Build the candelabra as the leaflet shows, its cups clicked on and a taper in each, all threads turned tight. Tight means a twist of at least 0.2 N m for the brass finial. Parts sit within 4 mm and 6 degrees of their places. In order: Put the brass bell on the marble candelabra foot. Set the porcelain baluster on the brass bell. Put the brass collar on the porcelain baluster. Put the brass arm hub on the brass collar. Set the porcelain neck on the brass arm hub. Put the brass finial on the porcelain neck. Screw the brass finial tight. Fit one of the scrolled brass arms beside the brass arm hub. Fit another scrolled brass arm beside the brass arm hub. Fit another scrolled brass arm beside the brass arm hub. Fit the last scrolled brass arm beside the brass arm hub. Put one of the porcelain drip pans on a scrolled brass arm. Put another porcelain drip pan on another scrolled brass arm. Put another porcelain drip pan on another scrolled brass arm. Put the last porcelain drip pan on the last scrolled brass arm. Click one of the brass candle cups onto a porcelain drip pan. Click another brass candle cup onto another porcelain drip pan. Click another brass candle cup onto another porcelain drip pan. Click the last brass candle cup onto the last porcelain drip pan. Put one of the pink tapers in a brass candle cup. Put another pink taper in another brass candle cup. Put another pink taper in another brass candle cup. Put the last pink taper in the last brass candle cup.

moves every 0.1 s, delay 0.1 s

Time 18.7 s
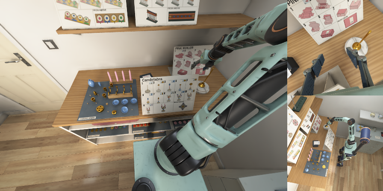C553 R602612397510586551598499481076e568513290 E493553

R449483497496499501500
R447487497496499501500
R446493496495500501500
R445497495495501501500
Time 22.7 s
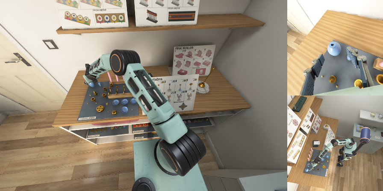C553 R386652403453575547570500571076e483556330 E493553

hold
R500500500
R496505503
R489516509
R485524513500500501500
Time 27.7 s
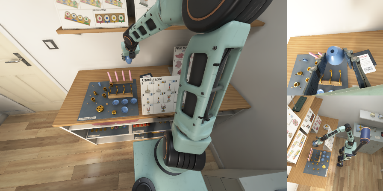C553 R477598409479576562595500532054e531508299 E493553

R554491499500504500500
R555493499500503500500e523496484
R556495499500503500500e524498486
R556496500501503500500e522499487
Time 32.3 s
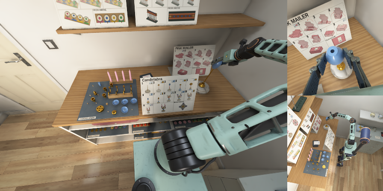C553 R640608405509574566599499488054e599534281 E493553

hold
R500512500
R500526500
R500537500
R500542500
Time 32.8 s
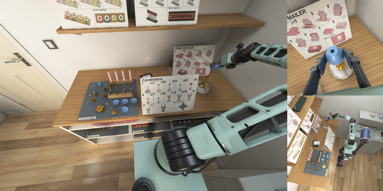C553 R641616405509574566599499488054e600535282 E493553

R500544500
R499544500
R499544500
R499543500
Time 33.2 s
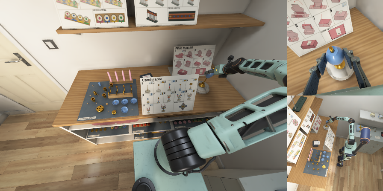C553 R641635405509574566599499488054e604543285 E493553

R500535500
R499527500
R499516500
R499508500499500500516
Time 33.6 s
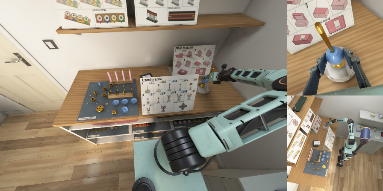C553 R640649405509574567599499488054e608551288 E493553

R500503500
R500501500500500500500
R501500499
hold
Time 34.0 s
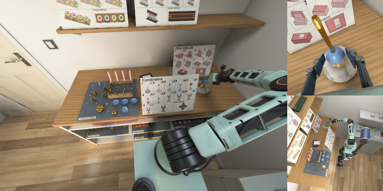C553 R640651405509574566599499488070e608552288 E493553

hold
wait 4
R501500500
hold
hold
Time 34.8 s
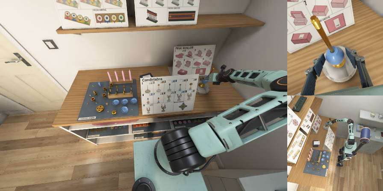C553 R641651405509574566599499488070e608552288 E493553

hold
R498493488
R497484476500500500486
R496472471500498500500
R494464472499495500500e500483462
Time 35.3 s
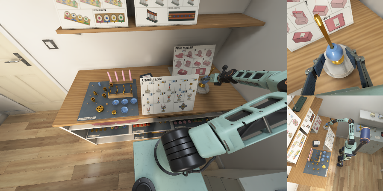C553 R640647399509574566599499487070e608548283 E493553

R492457476498491501500e499485462
R490451479497489501500e496486467
R485452482497488501500e494487472
R480453482497488500500e492486474
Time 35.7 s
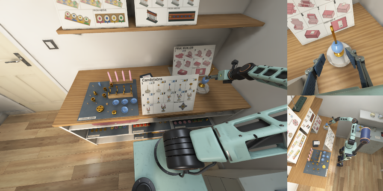C553 R636629389502576565600499498067e606540268 E493553

R474456481497487500500e491486477
R468460481497486500500
R462466483498486501500
R458471484498486501500
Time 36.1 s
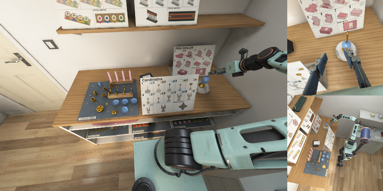C553 R625610380491579561599498517056e601533258 E493553

R453476484497487500500
R449482485497487500500
R446488487497487500500
R447493488497488500500
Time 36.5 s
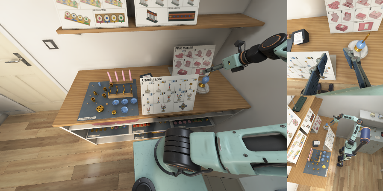C553 R606600373480581555594499535056e595526252 E493553

R446496489498488500500
R445498490498489500500e492493495
R445499490498489500500
R446499490498489500500
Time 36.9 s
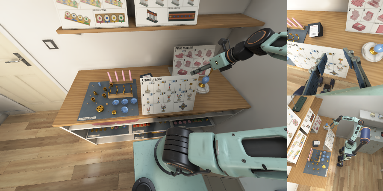C553 R582598368473583548586499550056e589521249 E493553

R446499490498489499500
R446499489498489499500
R447499490498490500500
R446499489498490500500
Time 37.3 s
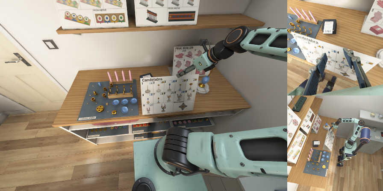C553 R559598364468585541577499563056e584517249 E493553

R446500489498489499500
R447501490498489499500
R446503490499489499500
R446506489499489499500
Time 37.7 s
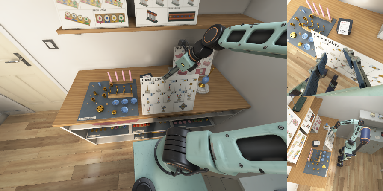C553 R535598359464587533567499574056e580514253 E493553

R448509489498489499500
R449512489498489499500
R448515489499488499500e483492525
R449518488499488499500
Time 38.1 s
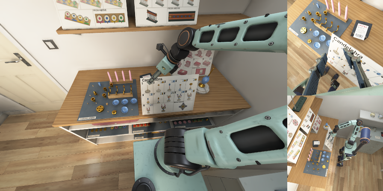C553 R512602354461589525554500584056e575510262 E493553

R451521489499489499500
R453524489499489499500
R456526490499489498500
R458529490500489498500
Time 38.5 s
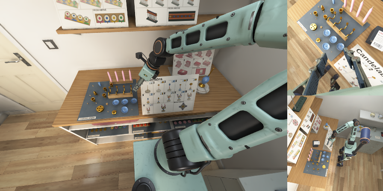C553 R490611349460590516538500592056e565507275 E493553

R461530491500490499500e480505539
R464532491500490499500e480508541
R465535491500490498500e476511542
R465538491500490498500e471514543
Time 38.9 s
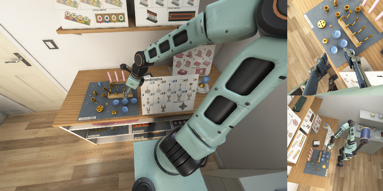C553 R473625345461592509522500597056e554508293 E493553

R466541491500490498500
R468543491500490498500
R469544492500490498500
R471543491501490498500
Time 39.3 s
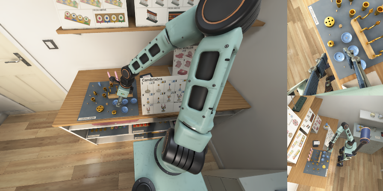C553 R458642341463593502507501600056e540516312 E493553

R475539492501492498500
R481529495501494498500
R490517497
R497506500501499500500
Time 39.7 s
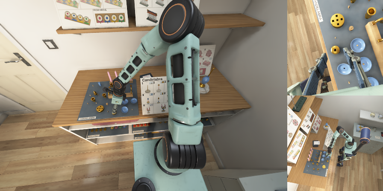C553 R447658337466594497494501600056e525525323 E493553

hold
hold
hold
hold
R497510499
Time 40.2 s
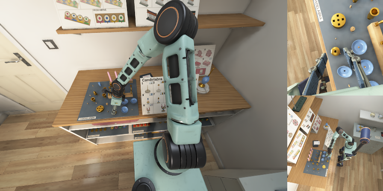C553 R446660337466594498493500600056e523525324 E493553

R494519499
R494521500
R496518500
R496515500
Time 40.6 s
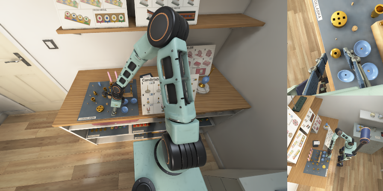C553 R444666337466594497493500600056e518529326 E493553

R497513499500500500500
R498507500
R500502500
hold
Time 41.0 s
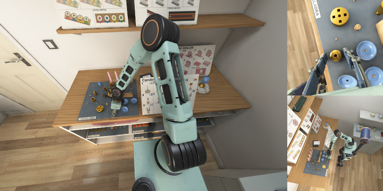C553 R443672337466594497493500600056e513532328 E493553

R500500500500500500468
R500500500
hold
hold
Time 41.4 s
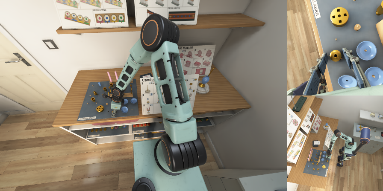C553 R443671337466594497493500600046e513532328 E493553

hold
hold
hold
hold
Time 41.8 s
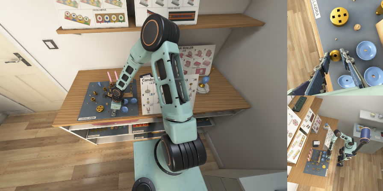C553 R443671337466594497493500600035e513532328 E493553

R500492500
R501483501
R506472502500502500500
R513464505500505501500
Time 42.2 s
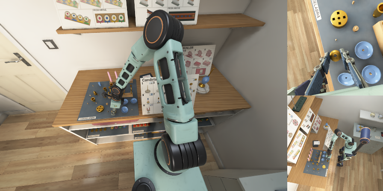C553 R443666337466594498493500600034e516530327 E493553

R523460509499509501500
R531460511499511501500
R534460513499512501500
R535461513500513501500
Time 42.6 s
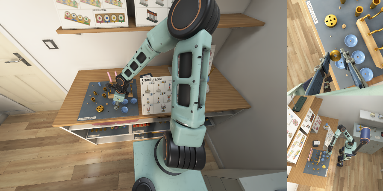C553 R454649341465594503508500600034e530519317 E493553

R534462513500513500500
R535461513499513500500
R535461513499513501500
R535461513500513501500
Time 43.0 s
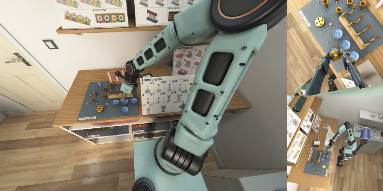C553 R469632346466593510527500596034e544510301 E493553

R533463512500512501500
R529466511500511501500
R528468512500511500500
R528469511500511500500e507496472
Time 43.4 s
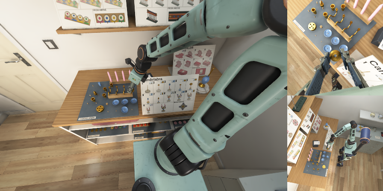C553 R483617351467593516544500590034e548503281 E493553

R529469511500510501500e517500478
R535469513500512501500e519501479
R540469515500514500500e517502479
R544472516500514500500e513503482
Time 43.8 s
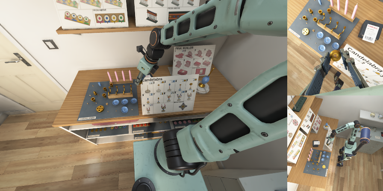C553 R498603356470593522559501580034e554503270 E493553

R546476518500514500500
R548481518500514500500
R549486518500514499500
R551490519500515499500e497499497
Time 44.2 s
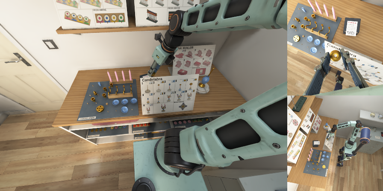C553 R518594363475593527575501566034e559504264 E493553

R551495518500514499500e493498502
R551499518500514499500e495498506
R550501518499513499500e498500511
R551503519499513499500e503502513
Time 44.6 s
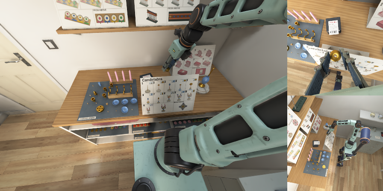C553 R540592371481593531587501549034e558503264 E493553

R551504519500513498500e510505514
R551504518500513498500
R551504518500514499500
R550505518500514500500
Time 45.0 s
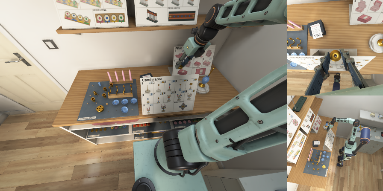C553 R563594379489594532595501531034e563506271 E493553

R552505518500514499500
R551505518501513499500
R550506518501513499500e521514516
R551506518500513499500e521516517
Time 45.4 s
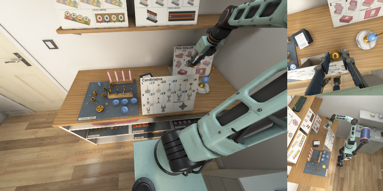C553 R585596387496594534599501511034e571511278 E493553

R551507518500514499500e519517519
R549507518501514499500
R549506517501513499500
R551506517501513499500
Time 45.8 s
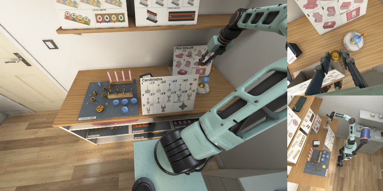C553 R607599394503594533600500491034e580519286 E493553

R551507518501513500500
R550507518501513500500
R548506517501513499500
R540505514501511498500
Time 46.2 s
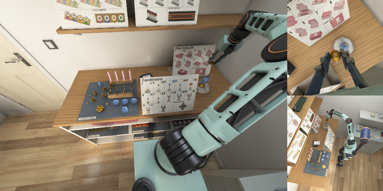C553 R630602402509594532596501472034e587529297 E493553

R528504511500508499500
R515501506
R505500502501501499500
hold
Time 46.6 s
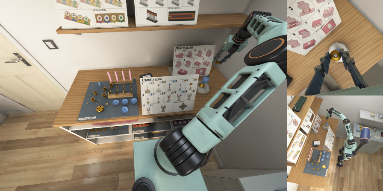C553 R640604405513594531593500463034e590539306 E493553

hold
R499511501
R500522501e506505498
R500521500e506505498
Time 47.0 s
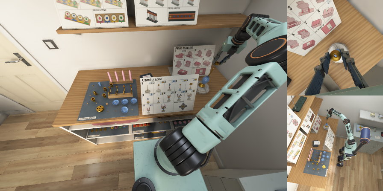C553 R640607405513594531593500463034e590538306 E493553

R500514499500500500500e503503498
R500510499
R500508500
R500505500
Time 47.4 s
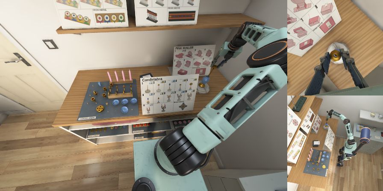C553 R640613405513594532593499462034e592540305 E493553

hold
hold
R500499500
R500501500
R500511500
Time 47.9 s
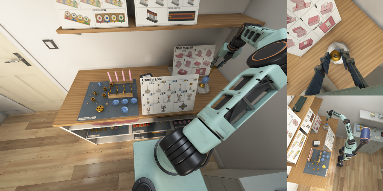C553 R640614405513594532593499462034e592540305 E493553

R500524500
R500535500
R500539500
R500532500
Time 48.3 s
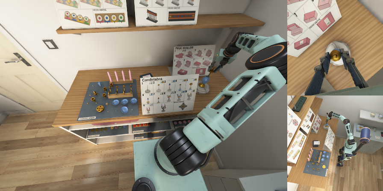C553 R640626405513594531593500462034e593542305 E493553

R500524500
R500513500
R499507500500500500515
R499503499
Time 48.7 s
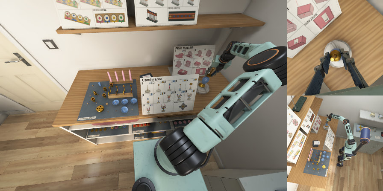C553 R641635405513594532593500462034e595546307 E493553

hold
hold
hold
hold
R495491490
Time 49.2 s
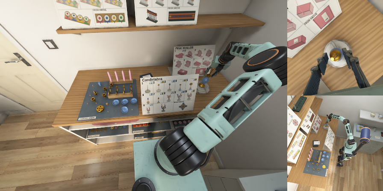C553 R640636405513594532593500462050e595546307 E493553

R487483481500499500528e497475479
R472480483500497500500e492471479
R457484492500495500500e485472486
R448489502500494500500e482477494
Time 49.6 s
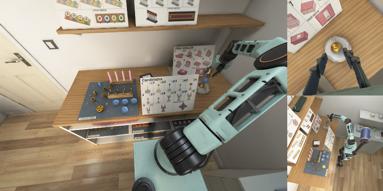C553 R634630400513594532593499464060e593537300 E493553

R445491506499493500500
R446492508499492501500
R445493509500492501500
R444493508500493501500
